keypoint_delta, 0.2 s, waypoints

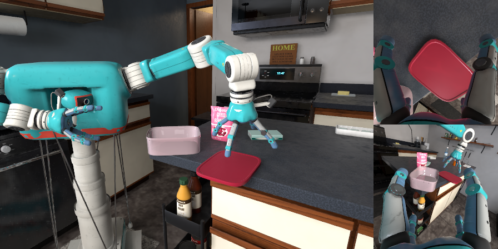R -299 182 674, 98 15 12, 2 54 -84, 126, tips 0 -73 123, 73 0 123, 0 73 123, -73 0 123. L 157 226 609, 9 98 15, 80 2 -60, 126, tips 0 92 111, 90 0 112, 0 -89 112, -90 0 112. Camera 299, -1 27 96, 100 2 0

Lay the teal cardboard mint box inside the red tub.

R500500500500500501500500501t500501500i500500500m500500500r500500500 L544485534493502489500501498t500495503i490500506m500512508r512500508
